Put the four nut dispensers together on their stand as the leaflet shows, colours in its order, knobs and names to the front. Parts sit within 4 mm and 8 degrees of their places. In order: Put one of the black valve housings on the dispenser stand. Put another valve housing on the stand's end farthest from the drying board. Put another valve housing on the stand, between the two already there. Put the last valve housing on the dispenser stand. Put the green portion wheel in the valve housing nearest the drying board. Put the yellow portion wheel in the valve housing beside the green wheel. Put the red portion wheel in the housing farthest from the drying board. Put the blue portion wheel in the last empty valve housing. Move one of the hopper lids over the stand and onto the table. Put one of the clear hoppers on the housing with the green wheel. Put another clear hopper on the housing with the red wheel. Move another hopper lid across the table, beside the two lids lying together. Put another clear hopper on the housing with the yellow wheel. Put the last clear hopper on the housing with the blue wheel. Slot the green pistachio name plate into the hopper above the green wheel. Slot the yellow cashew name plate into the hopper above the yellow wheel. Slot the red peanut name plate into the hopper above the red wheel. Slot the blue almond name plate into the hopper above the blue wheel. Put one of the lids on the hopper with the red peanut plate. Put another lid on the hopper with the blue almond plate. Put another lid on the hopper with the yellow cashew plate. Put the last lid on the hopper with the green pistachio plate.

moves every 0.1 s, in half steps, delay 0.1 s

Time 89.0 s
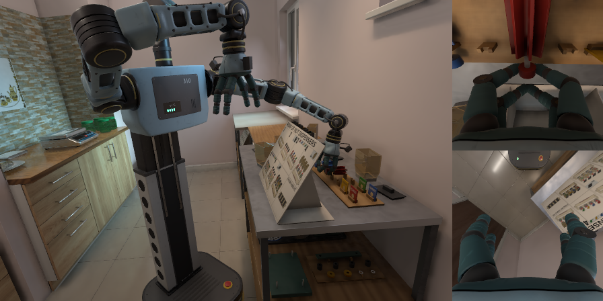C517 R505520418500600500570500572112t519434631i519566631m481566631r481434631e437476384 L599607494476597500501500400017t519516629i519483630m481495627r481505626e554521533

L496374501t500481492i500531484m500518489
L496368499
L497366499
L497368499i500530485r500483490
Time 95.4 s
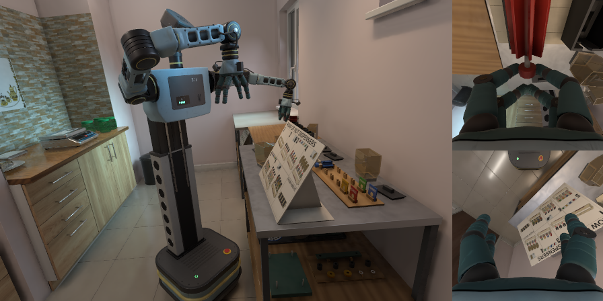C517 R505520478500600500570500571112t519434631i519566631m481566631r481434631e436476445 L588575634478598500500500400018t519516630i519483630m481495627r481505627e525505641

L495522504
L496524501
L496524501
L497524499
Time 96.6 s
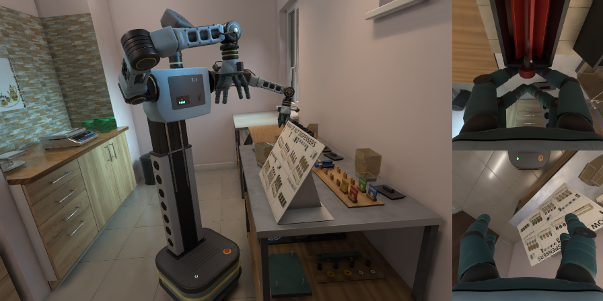C517 R505520478500600500570500571112t519434631i519566631m481566631r481434631e436476445 L587587635480598500500500400018t519516630i519483630m481495627r481505627e526505640

hold
Lt500492497i500515494m500507496r500493496
Lt500499500i500499500m500499500r500499500
Lt500502500i500498500m500498500r500502500
Lt500504500i500496500m500496500r500504500
Lt500509500i500492500m500488502r500513502
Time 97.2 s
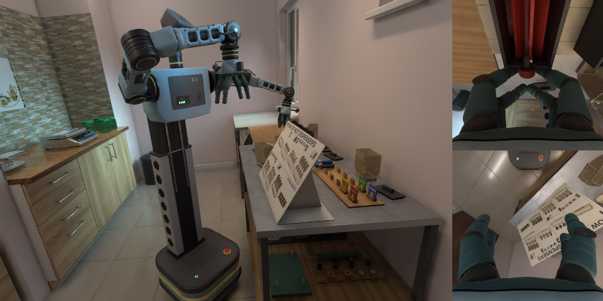C517 R505520478500600500570500571112t519434631i519566631m481566631r481434631e436476445 L587588635480598500500500400021t519518630i519480631m481492627r481506627e526505640

Lt500510501i500491500m500485503r500515503
Lt500505501i500495500m500486503r500515503
Li500499500m500490502r500510502
Lr500506501
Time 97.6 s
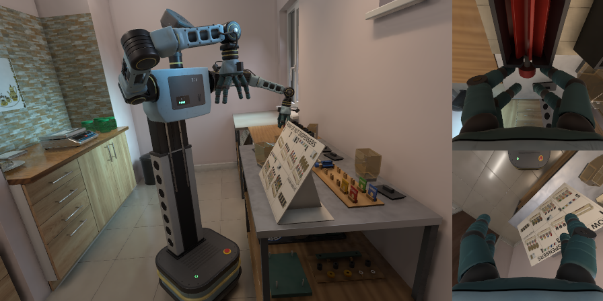C517 R505520478500600500570500571112t519434631i519566631m481566631r481434631e436476445 L587587635480598500500500400038t519527631i519473631m481480630r481520629e526505640

Lr500504501
hold
Lm500498501
Lm500499500
Lm500499500
hold
L497488499
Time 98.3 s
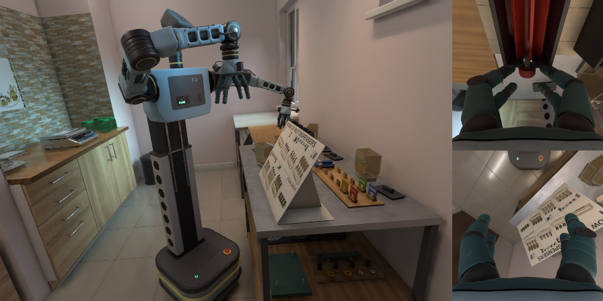C517 R505520478500600500570500571112t519434631i519566631m481566631r481434631e436476445 L587587635480598500500500400037t519526631i519473631m481474631r481526631e526505640

L496474499
L490454497
L482442491
L467446484
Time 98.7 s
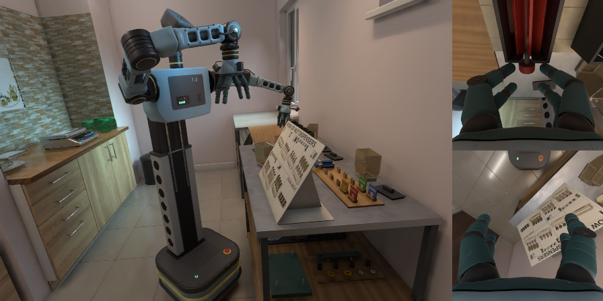C517 R505520478500600500570500571112t519434631i519566631m481566631r481434631e436476445 L587584635481598500500500400037t519526631i519473631m481474631r481526631e525505641

L452458476e457492523
L447472474e457498523
L447480474
L452486476
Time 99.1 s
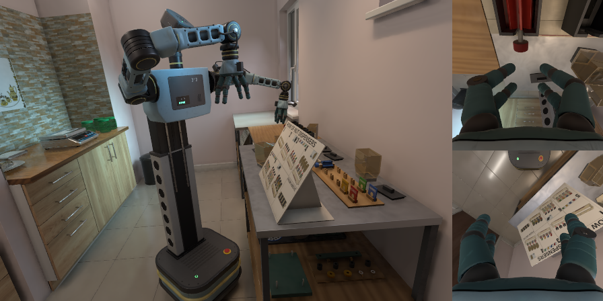C517 R505520478500600500570500571112t519434631i519566631m481566631r481434631e436476445 L581577632481598501500501400037t519526631i519473631m481474631r481526631e518503645

L454488478
L457490479
L457490481
L457492481
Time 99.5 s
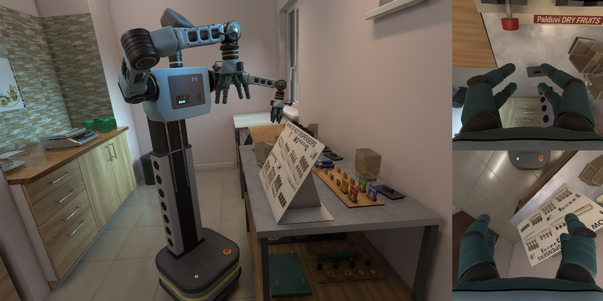C517 R505520478500600500570500571112t519434631i519566631m481566631r481434631e436476445 L574575628481598501500501400037t519526631i519473631m481474631r481526631e512502648

L457492481
L463498483
L468502486
L478504491
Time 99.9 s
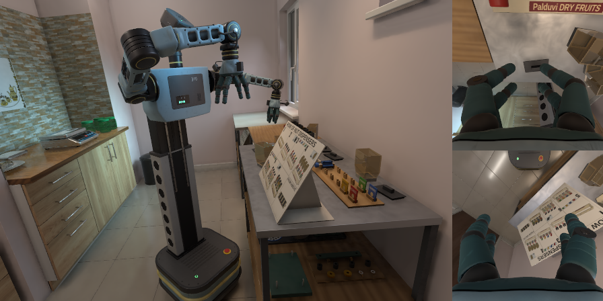C517 R505520478500600500570500571112t519434631i519566631m481566631r481434631e436476445 L568574625481598501500501400037t519526631i519473631m481474631r481526631e508501649

hold
hold
hold
R496500499
R496508499e501512502 L497506499e500514500
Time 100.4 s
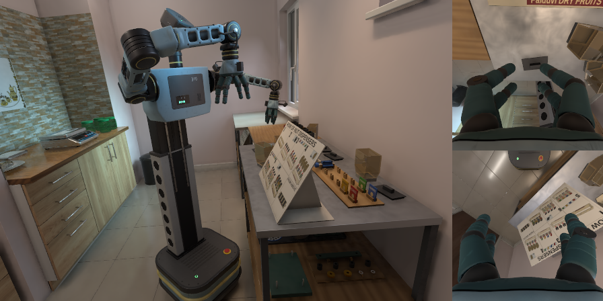C517 R505520478500600500570500571112t519434631i519566631m481566631r481434631e436476445 L565575624481598500500500400037t519526631i519473631m481474631r481526631e506501649

R496524499e503528501 L497522499e500530500
R497542499e503544501 L497542499e500544500
R498558501e502554499 L498558501e502552499
R498564501e502558499 L498564501e504554499
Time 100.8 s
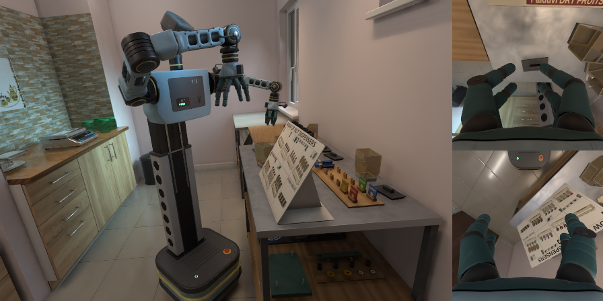C517 R504523478500600500570500571112t519434631i519566631m481566631r481434631e436479445 L565578624481598500500500400037t519526631i519473631m481474631r481526631e506504649

R496564501e502558499 L498562501e502556499
R496556499e502556499 L496554499e500554500
R496550499e503552501 L496548499e500554500
R496548499e503552501 L496548499e500552500
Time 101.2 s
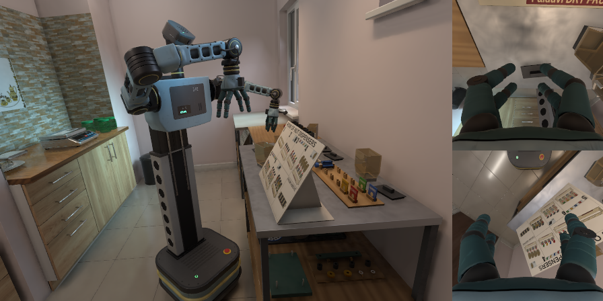C517 R505534478500600500570500571112t519434631i519566631m481566631r481434631e436489445 L565588624480598500500500400037t519526631i519473631m481474631r481526631e507513649

R498546501e501550504 L498544501e500552500
R498534501e501544504 L498534501e498548501
hold
hold
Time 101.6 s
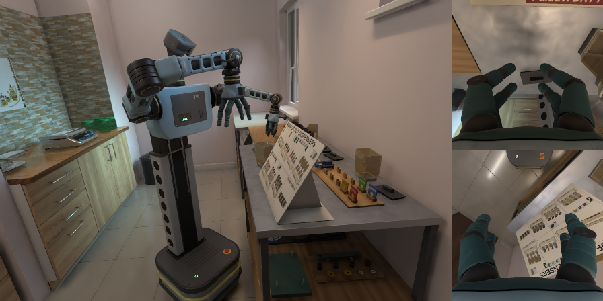C517 R505541478500600500570500571112t519434631i519566631m481566631r481434631e436497445 L565596624481598500500500400037t519526631i519473631m481474631r481526631e506522649

hold
R496502499
hold
hold
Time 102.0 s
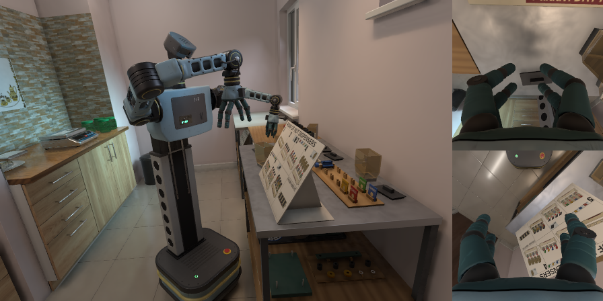C517 R505542478500600500570500571112t519434631i519566631m481566631r481434631e436498445 L565597624481598500500500400037t519526631i519473631m481474631r481526631e506523650

L499492492t500501500m500499500r500501500
L501480478499500498500
L506460456
L509444434499500496500
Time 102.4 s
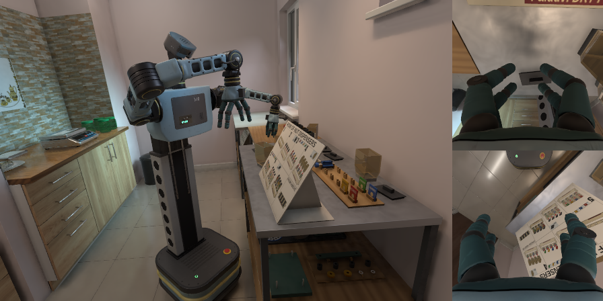C517 R505542478500600500570500571112t519434631i519566631m481566631r481434631e436499445 L565596623481598500500500400037t519527631i519473631m481473631r481527631e506523649

L513434409501500496500
L516432393500500494500
L518440378500500494500e564512476
L517450370499500492500
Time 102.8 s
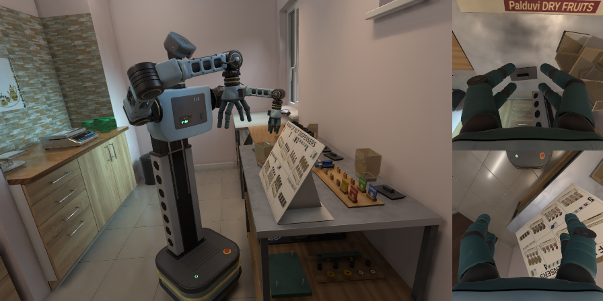C517 R505542478500600500570500571112t519434631i519566631m481566631r481434631e436499445 L568586610483599501500501400038t519527631i519473631m481473631r481527631e511523648

L516466366499500492500
L514480362499500492500
L516494361497500492500
L516504359497500492500
